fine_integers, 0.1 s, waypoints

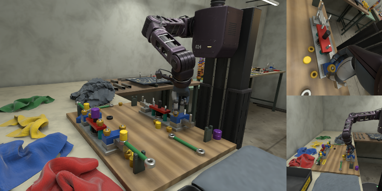R 390 97 92, 16 14 -98, -74 -64 -21, 25, tips 12 21 104, 20 58 105, 5 58 105, -9 34 55, -18 33 49. Base. Camera 879 545 319, -58 -78 -25, -81 59 3
38985,9710,9173,-26758,12308,-1345,2470,1240,2077,10437,2047,5803,10496,476,5810,10481,-863,3415,5522,-1782,3334,4940,0,0,0

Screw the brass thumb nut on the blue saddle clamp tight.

38981,9741,9083,-26742,12353,-1354,1563,1240,2577,10437,1947,5403,10496,576,5410,10481,-866,3333,5585,-1785,3233,5036,-2,1,-1
